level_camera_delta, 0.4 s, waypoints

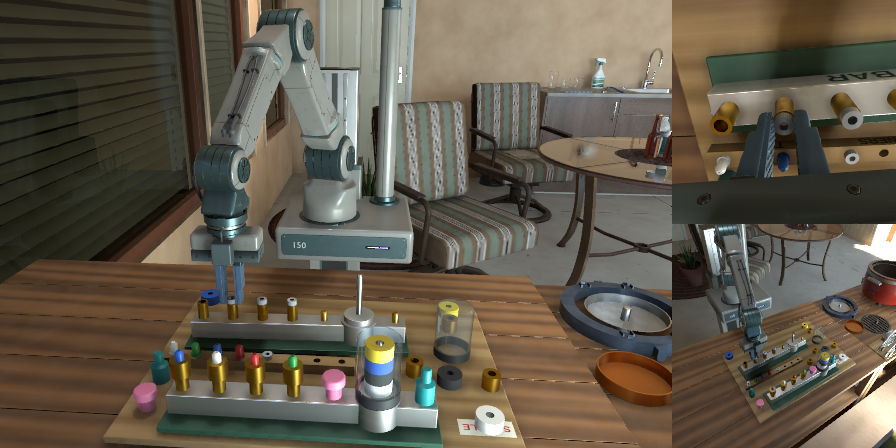R -178 411 760, 0 100 -1, 100 0 -4, 15. Base. Camera 1308, 0 34 94, 100 0 0

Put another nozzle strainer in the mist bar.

R500500500500500500512 B500500500
